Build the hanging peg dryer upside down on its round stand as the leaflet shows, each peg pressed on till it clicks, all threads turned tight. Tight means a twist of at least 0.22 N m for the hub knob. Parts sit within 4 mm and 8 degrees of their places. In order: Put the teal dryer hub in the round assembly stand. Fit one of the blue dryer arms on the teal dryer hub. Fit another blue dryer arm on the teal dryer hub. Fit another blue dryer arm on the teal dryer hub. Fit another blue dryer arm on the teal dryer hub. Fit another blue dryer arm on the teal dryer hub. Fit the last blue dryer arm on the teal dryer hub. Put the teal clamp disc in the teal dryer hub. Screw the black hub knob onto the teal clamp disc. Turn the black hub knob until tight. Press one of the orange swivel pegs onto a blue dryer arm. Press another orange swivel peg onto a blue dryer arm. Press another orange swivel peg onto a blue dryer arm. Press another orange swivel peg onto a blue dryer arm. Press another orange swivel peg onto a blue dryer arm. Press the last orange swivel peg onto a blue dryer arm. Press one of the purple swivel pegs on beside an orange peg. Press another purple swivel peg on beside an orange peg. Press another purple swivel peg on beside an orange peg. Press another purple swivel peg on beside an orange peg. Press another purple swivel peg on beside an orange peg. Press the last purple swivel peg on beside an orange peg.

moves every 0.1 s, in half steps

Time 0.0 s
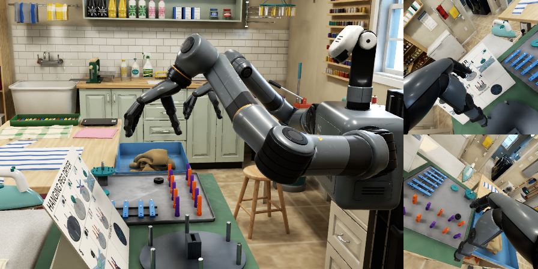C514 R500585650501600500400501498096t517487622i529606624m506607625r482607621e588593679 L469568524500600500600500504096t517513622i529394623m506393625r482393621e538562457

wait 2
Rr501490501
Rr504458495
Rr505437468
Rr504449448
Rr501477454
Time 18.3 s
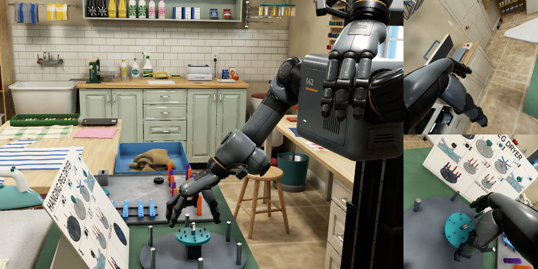C514 R496627520498600502401498485096t517487622i529607623m506607625r487541566e534602610 L555532429501600500546500589096t517513622i529394623m506393625r482393621e657501458

R498500500
hold
hold
hold
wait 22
R484482512t500511502i500496502m500496500
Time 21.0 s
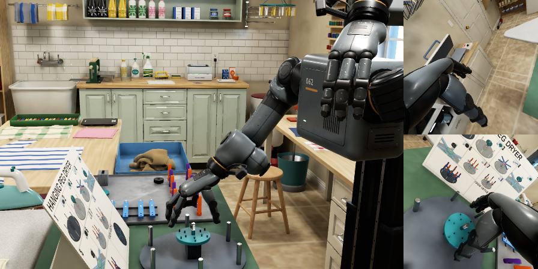C514 R495626520498600502401498485096t517487622i529606623m506607625r487541566e534602610 L555532429501600500546500589096t517513622i529394623m506393625r482393621e657501458

R465466527t500517502i499490502m500490500
R439466545t500517501i499489501m500488500
R417470565t500512500i499490500m500488500e481474548
R408476579t500511500m500488500e483468559
R407482586t500514500i499493499m500488500
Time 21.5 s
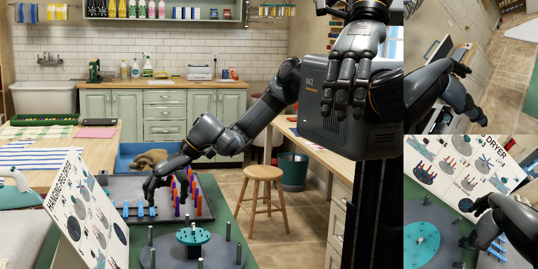C514 R475618536498600502401499485063t517510624i528591625m506589625r487541566e530596620 L555532429501600500546500589096t517513622i529394623m506393625r482393621e657501458

R412488589t500517500i499491499m500488500
R417492590i499490500m500488500 L500500500
R416496594t500508500i499489500m500488500e503470555 L502500500
R420502595t500501500i499488500m500488500e504468552
R418506598t500501500i499488500m500495500 L500500500
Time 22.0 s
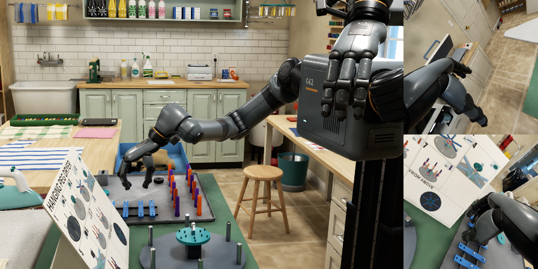C514 R452618561499600502401499485031t517525624i526574625m506570625r487541566e530588634 L555532429501600500546500589096t517513622i529394623m506393625r482393621e657501458

R418512598t500502500i499494500m500496500
R415518592t500499500m500499500
R410526581498502500500t500505499i500498499m500495499
R401536561t500501500i500498500m500499500
R396548537t500504499i500497499m500498499
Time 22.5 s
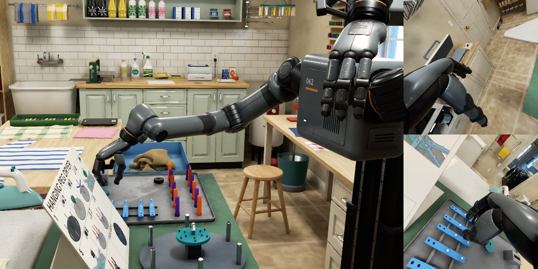C514 R426625583500600501401500486023t517527623i525568625m506566624r487541566e527583637 L555532429500600500546500589096t517513622i529394623m506393625r482393621e657501458

R397560506t500509498i500495499m500496499r500500497
R409566481t500499500i500499500m500501500r500500501
R436564474500500502500i500501501r500500501
R466556477
R487532487 L502498501
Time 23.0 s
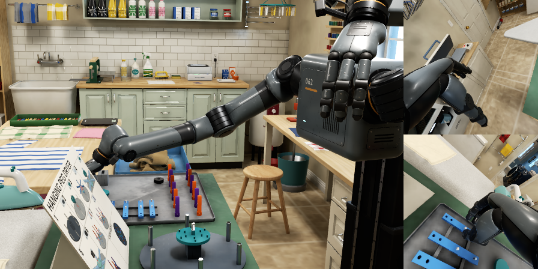C514 R408641580500600502401500486023t517527623i525567625m506567624r487541567e515582618 L555532428501600500546500589096t517513622i529394623m506393625r482393621e657501458

R499510494
hold
hold
hold
hold
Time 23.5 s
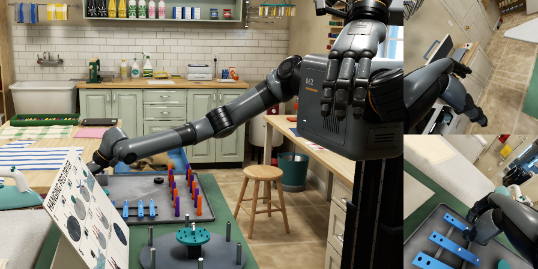C514 R408641579499600502401499486024t517527623i525567625m506567624r487541567e515583617 L555532429501600500546500589096t517513622i529394623m506393625r482393621e657501458

hold
R501502496
hold
R500500498
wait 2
R500506498
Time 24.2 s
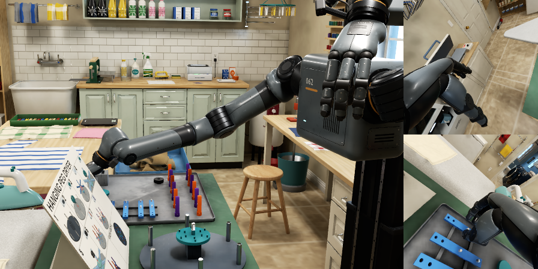C514 R408641579499600502401499486024t517527623i525567625m506567624r487541567e515583617 L555532429501600500546500589096t517513622i529394623m506393625r482393621e657501458

R498516499500500502500
R498526500
R500532500
R500522500
hold
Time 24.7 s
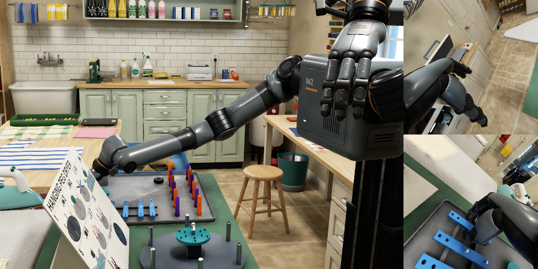C514 R408647578498600502401498485023t517527623i525567625m506566624r487541567e515584614 L555532429501600500546500589096t517513622i529394623m506393625r482393621e657501458

hold
R500502502
Rm500501501
Rm500502501
R500502502t500504500i499494500m500496501
hold
Rt500504500i499494500m500495500 L498500500
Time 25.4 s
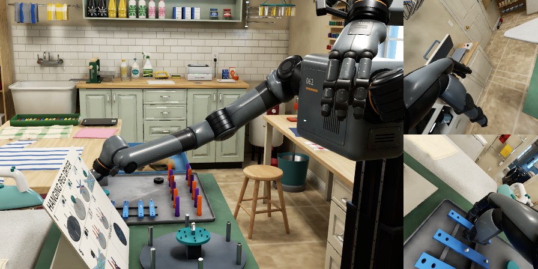C514 R408647579498600502401498486017t517529623i525563625m506564625r487541567e515584614 L555532429501600500546500589096t517513622i529394623m506393625r482393621e657501458

Rt500503501i499494500m500494500
Rt500499501i499494500m500494500
Rt500501499i500498499m500499499
Rt501509497i500496498m500498498r500500499 L502500500
Rt502518494i500494497m500496497r500500497
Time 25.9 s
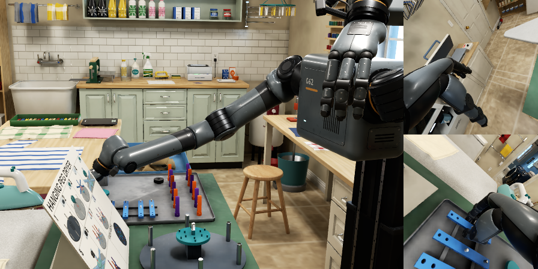C514 R408647579498600502401498486013t517530624i525559625m506560624r487541566e515584614 L555532429501600500546500589096t517513622i529394623m506393625r482393621e657501458

R500500498t502521493i499490496m500492496
Rr500500497
R502484501500496500500t502518494r500500497
R507460504500492500500r500500497
R526440516500478500500r500500497e514484567
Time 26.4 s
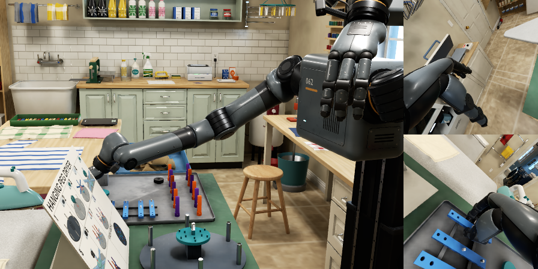C514 R408644579498600502402498483011t517532623i525559625m506559624r487541562e516583617 L555532428501600500546500589096t517513622i529394623m506393625r482393621e657501458

R557430532500456500500e532474608
R587430537500440500500r500501497
R604434525500430498500 L501498504
R607440499500426498500
R599446468500424498500r500501498 L501502498
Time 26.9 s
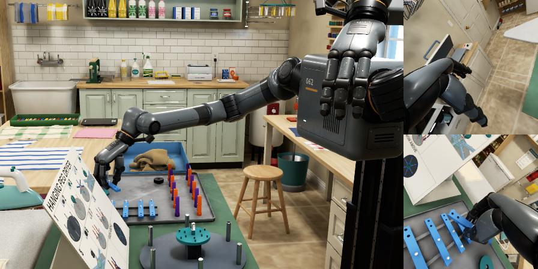C514 R431626585497600501425498434011t517532623i525559625m506559624r487542558e527574645 L555532429501600500546500589096t517513622i529394623m506393625r482393621e656501458

R589454442499424496500
R577462426499424496500
R564470417500424498500
R555476413500424498500
R552480407500424498500
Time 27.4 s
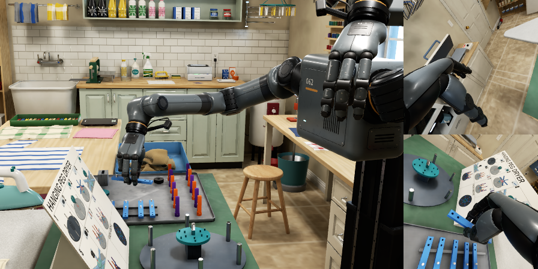C514 R451617566498600500486499401011t517532623i525559625m506559624r486542556e523570644 L555532429501600500546500589096t517513622i529394623m506393625r482393621e657501458

R550484406500424498500
R549486404501424498500 L498500499
R549488404501426498500
R552492406500426498500
R556496407500426500500
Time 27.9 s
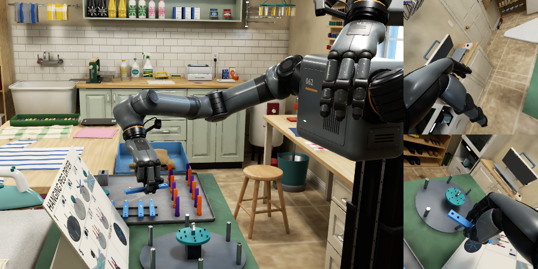C514 R465614540500600500555500416011t517532623i525559625m506559624r486542556e510571622 L555532429501600500546500589096t517513622i529394623m506393625r482393621e656501458

R560500408500426500500
R566504406500426500500
R572510405502426500500 L502500500
R577518408502428501500
R580532413500430502500
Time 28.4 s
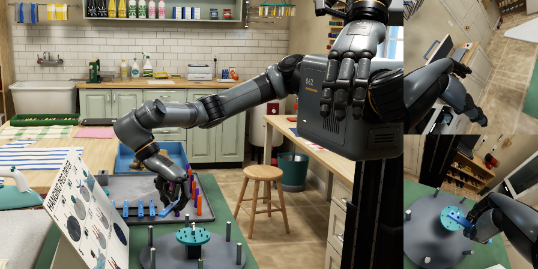C514 R484616515500600501596500472011t517532623i525559625m506559624r486542556e504570593 L555532429501600500546500589096t517513622i529394623m506393625r482393621e656501458

R578546424500436500500
R563554444500448500500
R536558469499464502500e516498447
R514546489498482500500e506494474
R502520500500494500500
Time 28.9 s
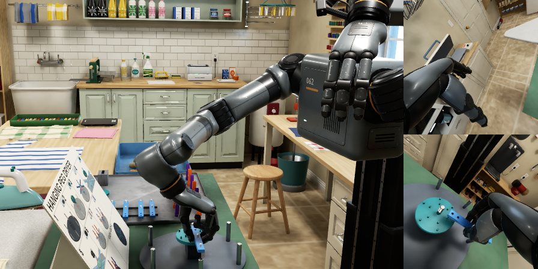C514 R498629502500600501599500515011t517532623i525559625m506559624r486542556e509569573 L555532428501600500546500589096t517513622i529394623m506393625r482393621e657501458

hold
hold
hold
R501500498 L502500500
hold
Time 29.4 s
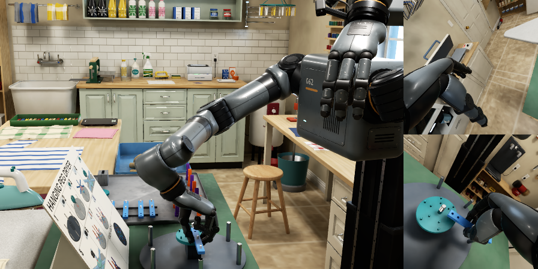C514 R498630502499600501599500515011t517532623i525559625m506559624r486542556e509569573 L555532429501600500546500589096t517513622i529394623m506393625r482393621e657501458

R502504500500500502500
R500510500
R500512500501498504500e499496496
R502510500503498503500e497490497
R502510500e499494496
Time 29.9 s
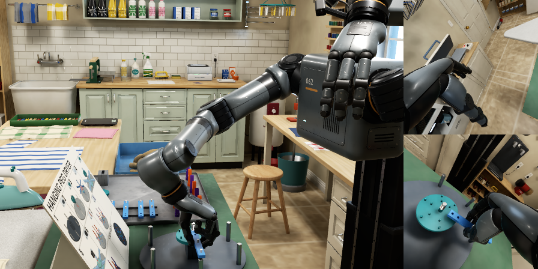C514 R498632502497600502599503516011t517532623i525559625m506559624r486542556e509569572 L555532429501600500546500589096t517513622i529394623m506393625r482393621e657501458

R500510500e500498498
R500510500e500498500
R500510502e500498500
R500508502
R500498502
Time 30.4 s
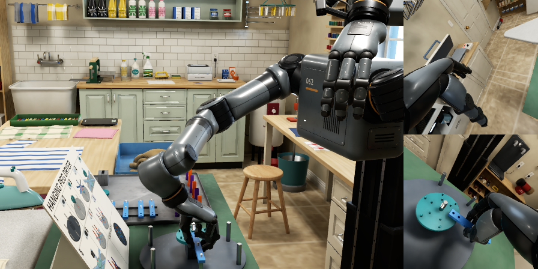C514 R498634502497600503599503516011t517532623i525559624m506559624r486542556e509568572 L555532429501600500546500589096t517513622i529394623m506393625r482393621e657501458

R500496500
hold
Rt503519494m500493497
hold
hold
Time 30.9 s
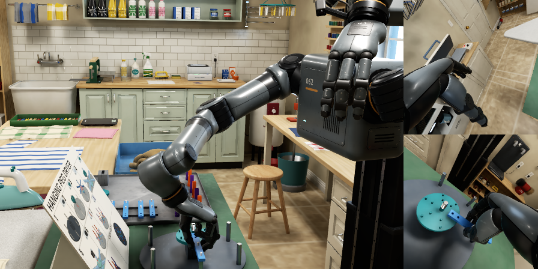C514 R498634502497600503599503516011t517532623i525559624m506559624r486542556e508568572 L555532429501600500546500589096t517513622i529394623m506393625r482393621e657501458

R500494500
R500488500
hold
R500496502
hold
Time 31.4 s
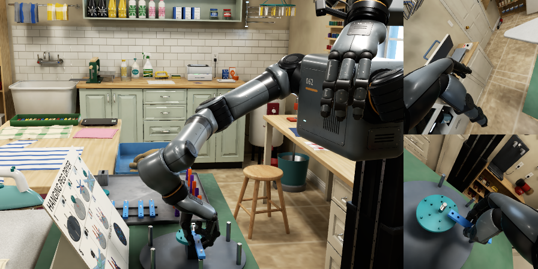C514 R498632502497600502599503516011t517532623i525559624m506559624r486542556e508567572 L555532429501600500546500589096t517513622i529394623m506393625r482393621e657501458

hold
R498500500
hold
R500500500
R501504498498500499500
R501506498
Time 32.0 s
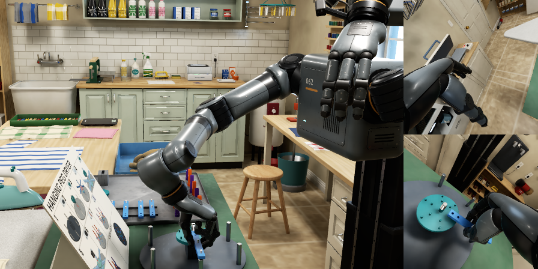C514 R498633502497600502599502516011t517532623i525559624m506559624r486542556e508568572 L555532429501600500546500589096t517513622i529394623m506393625r482393621e657501458

R500508500
R500510500
R500512500
R500510500e500496498
hold
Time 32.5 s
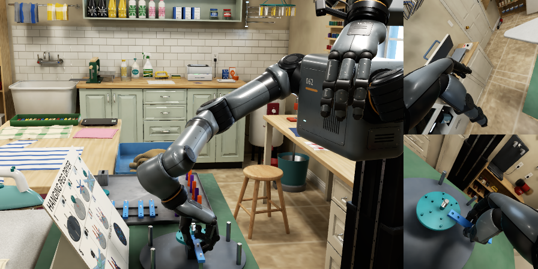C514 R498635502498600502599502516011t517532623i525559624m506559624r486542556e509568572 L555532429501600500546500589096t517513622i529394623m506393625r482393621e657501458

R500500500
hold
hold
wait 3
Rt502514496i499493498m500495498
Rt501504499i500498499m500498499
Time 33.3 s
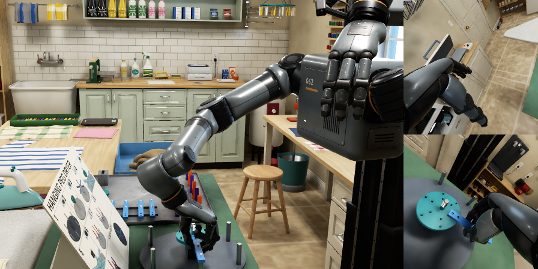C514 R498635502498600502599502516011t517532623i525559625m506559624r486542556e508567572 L555532429501600500546500589096t517513622i529394623m506393625r482393621e657501458

Rt500499500i500501500m500501500
Rt500499500i500501500m500501500
Rt500498500i500502500m500502500
R500496502t500498500i500502500m500503500
R500472502t500496500i501506500m500505500r500499502
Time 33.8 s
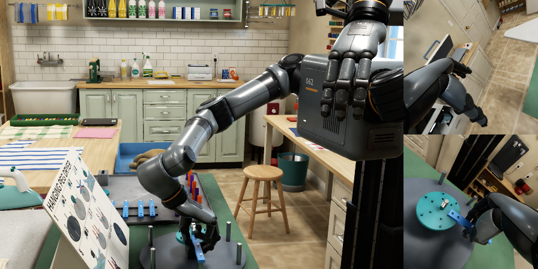C514 R498635502498600502599502516017t517529623i525562625m506562624r486542556e508567572 L555532429501600500546500589096t517513622i529394623m506393625r482393621e657501458

R497448507r500499505
R484440537t500499500m500503500r500498506
R472446570r500498506
R462464591r500499505e473476585
R458482600500500498500r500500504e477472586
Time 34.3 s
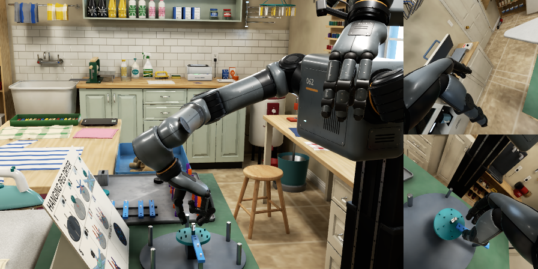C514 R492621514497600501599502516024t517527623i525567625m506566624r487540564e502563587 L555532428501600500546499589096t517513622i529394623m506393625r482393621e657501458

R457494603
R459500602
R460506600e497472575
R460510600e500468568
R458512600e507484562
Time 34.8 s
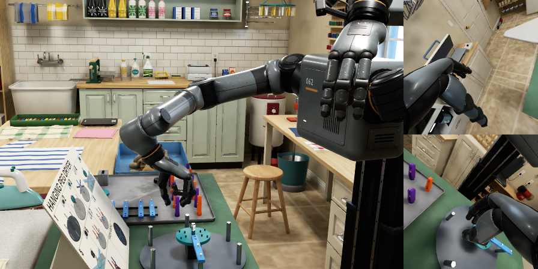C514 R481622542498600501599502516024t517527623i525567625m506566624r487540566e501557608 L555532429501600500546500589096t517513622i529394623m506393625r482393621e657501458

R459516602502502500500e512494559
R457520603e513494553
R458522600
R460528598500500500500
R461532594
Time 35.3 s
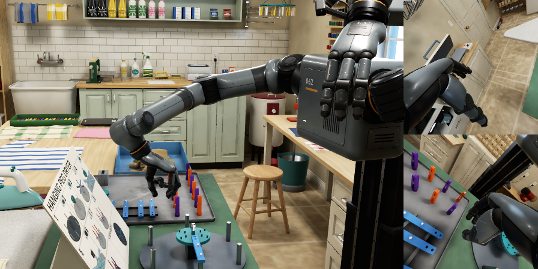C514 R469627570499600501599501515024t517527623i525567625m506566624r487540566e504556623 L555532429501600500546500589096t517513622i529394623m506393625r482393621e657501458

R462542591
R465548586500502500500
R474552564
R485550539e500512492
R494530516
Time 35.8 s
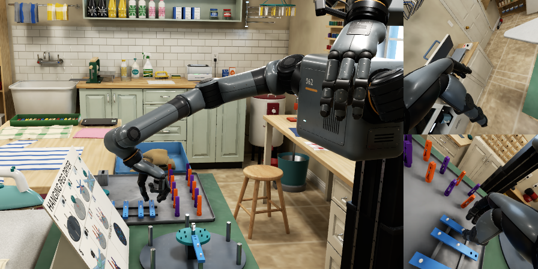C514 R461640590500600500599500514024t517527623i525567625m506566624r487540566e506560625 L555532429501600500546500589096t517513622i529394623m506393625r482393621e657501458

R497508503
hold
hold
hold
R500500500
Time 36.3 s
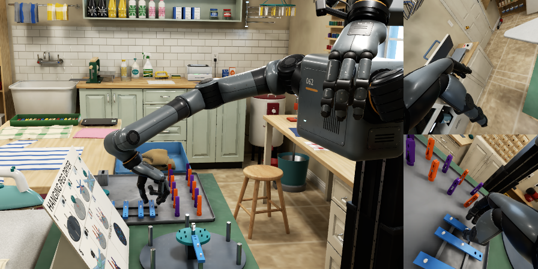C514 R461641590499600501599501514024t517527623i525567625m506566624r487540566e506560624 L555532429501600500546500589096t517513622i529394623m506393625r482393621e657501458

R500500500
R500500502
hold
hold
hold
R500506500501500498500
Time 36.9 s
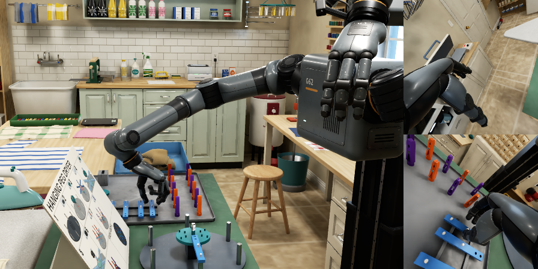C514 R461641591499600501599501514024t517527623i525567625m506566624r487540566e506560625 L555532429501600500546500589096t517513622i529394623m506393625r482393621e657501458

R498514500
R498524500
R500532500
R502522500
hold
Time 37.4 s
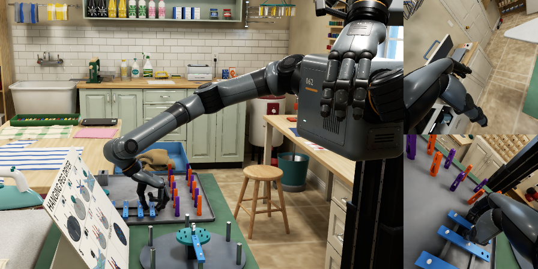C514 R461647591500600502599499514023t517527623i525567625m506566624r487540566e506563621 L555532429501600500546500589096t517513622i529394623m506393625r482393621e657501458

R500500500500500500500
hold
R500500500
Rt500502500i500497500m500498500
Rt500504500i500495500m500496500
Ri499495500
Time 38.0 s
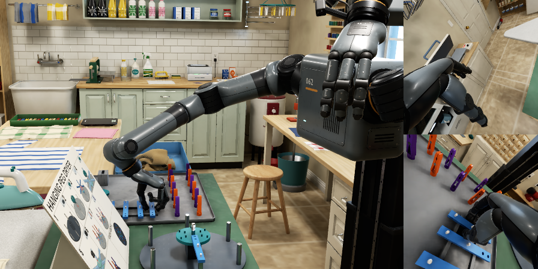C514 R461647591500600502599499514020t517529623i525565625m506565624r487540566e506563621 L555532429501600500546500589096t517513622i529394623m506393625r482393621e657501458

Rt500504500i499494500m500496500
Rt500504500i499494500m500496500
Rt500499500i500498499m500496500
Rt500501500i500498499m500501500
Rt501508498i500495499m500498499r500500499
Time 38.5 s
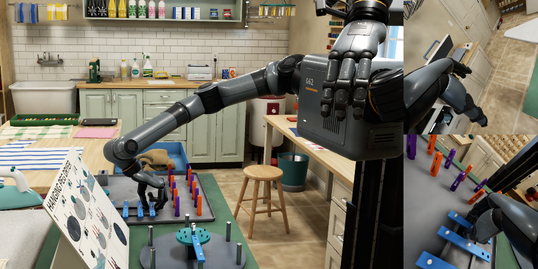C514 R461647591500600502599499514014t517529624i525560625m506560624r487540566e506563621 L555532429501600500546500589096t517513622i529394623m506393625r482393621e657501458

Rt501517495i499492498m500495498r500500497
Rt502521493i499489496m500491496
R500496498r500500497
R499478494500504500500i499489496r500500497
R498458484500510500500r500500497
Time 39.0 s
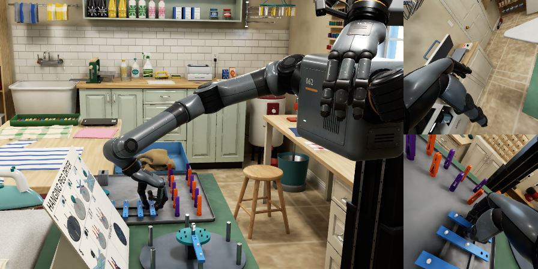C514 R461645590500600502599499513011t516532623i525559625m506560624r487540562e506562622 L555532429501600500546500589096t517513622i529394623m506393625r482393621e657501458

R501448452500528498500r500500497
R508448420500544498500
R526452403500556500500r500501497e501488512
R547458404500564500500e511484537
R562462413498568500500e521486555
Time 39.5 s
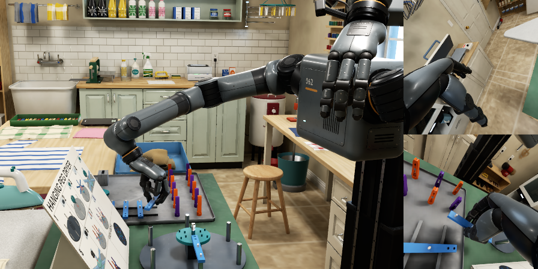C514 R466633570500600502596500471011t516532623i525559625m506560624r487541558e506558625 L555532428501600500546499589096t517513622i529394623m506393625r482393621e657501458

R569466418498570500500r500501499e526486558
R572472423498570500500
R575476425498570499500
R574480423498570500500
R572482423498570500500
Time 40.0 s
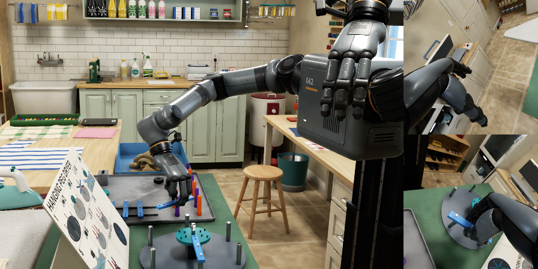C514 R485625548499600502557502418011t516532623i525559625m506560624r487542557e513555639 L555532429501600500546500589096t517513622i529394623m506393625r482393621e657501458

R572486423498568500500
R571488426498564500500
R570492422498562500500e508548492
R568496416498560500500e510586473
R565504412497560503500
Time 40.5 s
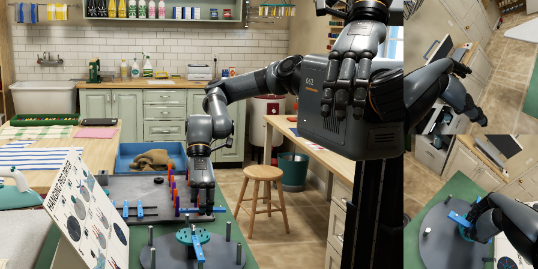C514 R505622527500600502500502400011t516532623i525559625m506560624r487542557e515564638 L555532429501600500546500589096t517513622i529394623m506393625r482393621e657501458

R562514413499558502500
R549528431499546502500
R529540458499530502500
R512536483499516502500
R505518497
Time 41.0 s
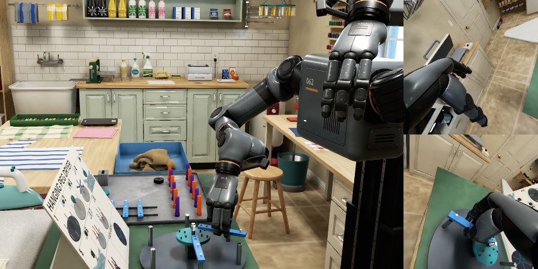C514 R516629511499600502465501406011t516532623i525559625m506560624r487542557e519584624 L555532428501600500546500589096t517513622i529394623m506393625r482393621e657501458

hold
Rt504519494r500501499
hold
R500504498
R500508500500502498500
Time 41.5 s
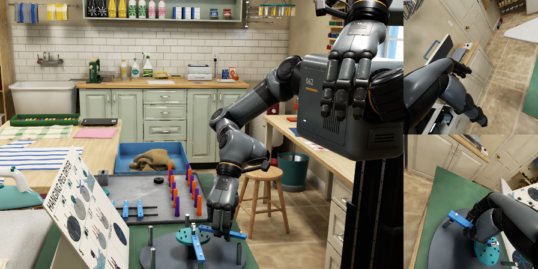C514 R516630511499600501465501406011t518532623i525559625m506560624r486543556e520585624 L555532429501600500546500589096t517513622i529394623m506393625r482393621e657501458

R500510502499504496500
R500512502499506496500
R500512500
R500512500
R500510500
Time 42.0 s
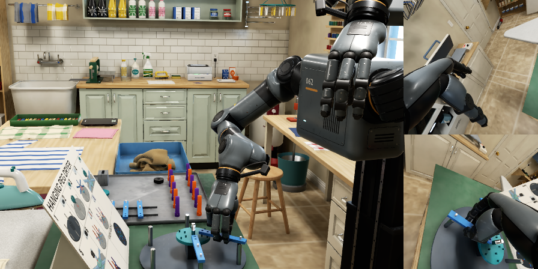C514 R516633512501600501462501408011t518532623i525559625m506560624r486543556e521586624 L555532429501600500546500589096t517513622i529394623m506393625r482393621e657501458

R500510500
R500510500
R500500500
hold
hold
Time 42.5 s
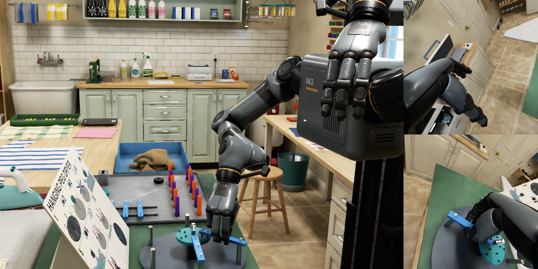C514 R516634511501600501462501408011t518532623i525559625m506559623r486543556e522586624 L555532429501600500546500589096t517513622i529394623m506393625r482393621e657501458

R500500500
hold
hold
R500496500
R500492500t501519493i499488496m500493498
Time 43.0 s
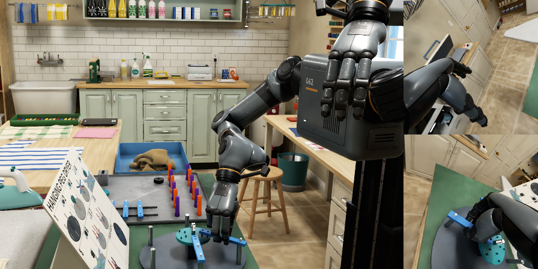C514 R516633511501600501462501408011t518532623i525559625m506559623r486543556e521586624 L555532429501600500546500589096t517513622i529394623m506393625r482393621e657501458

R500492500
hold
hold
hold
hold
R500500500498498500500
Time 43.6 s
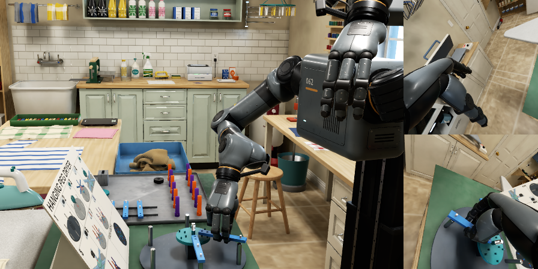C514 R516632511501600501462501408011t517533623i525559625m506560624r486543556e521586624 L555532429501600500546500589096t517513622i529394623m506393625r482393621e657501458

R500502500
R500508500
R500512500
R500512500
R500508500
